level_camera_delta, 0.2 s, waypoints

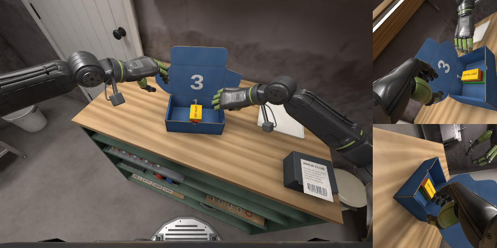R 152 448 431, 0 85 53, -100 -3 5, 33, tips 15 23 124, 21 71 125, 4 72 125, -12 72 121, -27 74 109. L -95 340 442, 26 87 41, -80 43 -42, 36, tips 15 -21 124, 21 -72 125, 4 -72 125, -13 -73 122, -27 -75 109. Base. Head 0 52. Camera 559, 0 79 62, 100 0 0

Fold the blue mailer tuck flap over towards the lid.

R500500500500500500500t500499500i499500500m500500500r500500500l500500500 L506473503502478486501t500500500i500500500m500500500r500500500l500500500 B500500500 E500500
